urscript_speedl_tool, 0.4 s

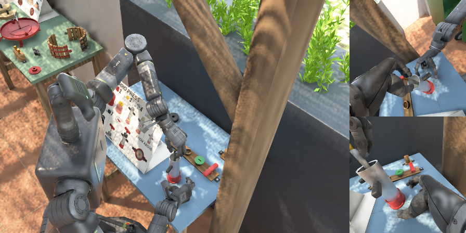R 41 1313 805, -24 58 78, 96 1 28, 79, tips 15 0 125, 23 94 126, 6 94 126, -10 40 66, -22 40 59. L 23 1158 858, 0 100 0, -79 0 61, 20, tips 15 -29 124, 24 -64 125, 6 -64 125, -10 -40 58, -22 -41 52. Base. Camera 1352, 2 74 68, 100 -2 0

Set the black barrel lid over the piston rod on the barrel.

speedl(in_tool([0.000, 0.000, 0.000, 0.00, 0.00, 0.00]), a=5) # right
rq_move(46) # right
set_thumb([0.000, 0.000, 0.000]) # right
set_index([0.000, 0.000, 0.000]) # right
set_middle([0.000, 0.000, 0.000]) # right
set_ring([0.000, 0.000, 0.000]) # right
set_little([0.000, 0.000, 0.000]) # right
speedl(in_tool([-0.006, -0.002, -0.055, 0.00, 0.01, 0.01]), a=5) # left
rq_move(193) # left
set_thumb([0.000, 0.003, 0.000]) # left
set_index([0.000, 0.000, 0.000]) # left
set_middle([0.000, -0.002, 0.000]) # left
set_ring([0.000, 0.000, 0.008]) # left
set_little([0.002, 0.004, 0.009]) # left
set_base([0.000, 0.000, 0.000])
